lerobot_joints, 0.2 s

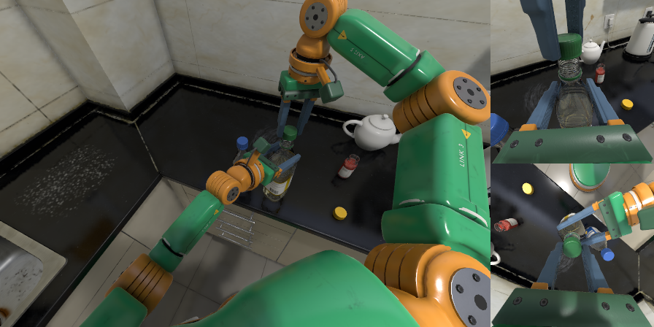R joints 107 53 -85 82 -82 108 -135, 392 -261 1097, 1 2 -100, 23 97 2, 36. L joints 39 -15 -59 71 -142 32 -11, 394 -269 1014, 35 -89 -31, -93 -37 0, 54. Torso joints 853. Camera 122 -32 1414, 56 -24 -80, -39 -92 0
{"right_j1.pos": 106.8, "right_j2.pos": 52.8, "right_j3.pos": -84.8, "right_j4.pos": 82.4, "right_j5.pos": -81.6, "right_j6.pos": 108.3, "right_j7.pos": -134.9, "right_grip.pos": 44, "left_j1.pos": 39.5, "left_j2.pos": -14.6, "left_j3.pos": -58.7, "left_j4.pos": 71.2, "left_j5.pos": -142.2, "left_j6.pos": 31.5, "left_j7.pos": -11.2, "left_grip.pos": 67, "t1.pos": 853.1}

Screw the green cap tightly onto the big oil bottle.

{"right_j1.pos": 106.1, "right_j2.pos": 52.8, "right_j3.pos": -84.9, "right_j4.pos": 82.5, "right_j5.pos": -82.0, "right_j6.pos": 107.5, "right_j7.pos": -135.0, "right_grip.pos": 32, "left_j1.pos": 39.5, "left_j2.pos": -14.6, "left_j3.pos": -58.7, "left_j4.pos": 71.2, "left_j5.pos": -142.3, "left_j6.pos": 31.8, "left_j7.pos": -11.1, "left_grip.pos": 56, "t1.pos": 853.0}
